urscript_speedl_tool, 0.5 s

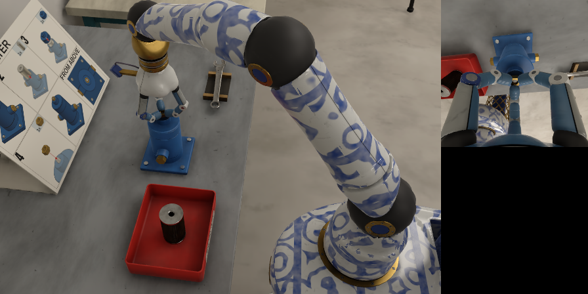R -136 713 706, 1 100 1, 68 -2 73, 11, tips 0 -13 132, 12 8 132, -12 7 133. Base. Camera 861, 0 76 65, 100 0 0

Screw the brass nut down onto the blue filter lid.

speedl(in_tool([0.001, -0.001, -0.002, 0.01, -0.01, 1.77]), a=5)
rq_move(255)
set_thumb([0.000, -0.010, 0.007])
set_index([0.013, 0.008, 0.010])
set_middle([-0.014, 0.009, 0.011])
set_base([0.000, 0.000, 0.000])
